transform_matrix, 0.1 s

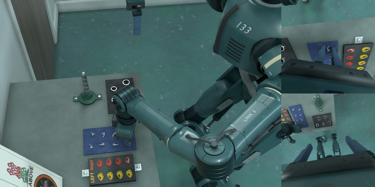R 406 -91 313, 0 0 -100, 0 -100 0, 110. L 469 146 20, -1 0 -100, 38 92 -1, 19. Base. Camera 562 753 978, -14 -63 -77, -98 20 1
right matrix: 1.000 0.000 0.000 0.406 0.000 -1.000 0.000 -0.091 0.000 0.000 -1.000 0.313; gripper: 0.110
left matrix: -0.924 0.382 -0.009 0.469 0.382 0.924 -0.004 0.146 0.007 -0.007 -1.000 0.020; gripper: 0.019
base: 0.000 0.000 0.000

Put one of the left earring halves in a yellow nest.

left matrix: -0.922 0.388 -0.005 0.470 0.388 0.922 -0.004 0.146 0.003 -0.006 -1.000 0.016
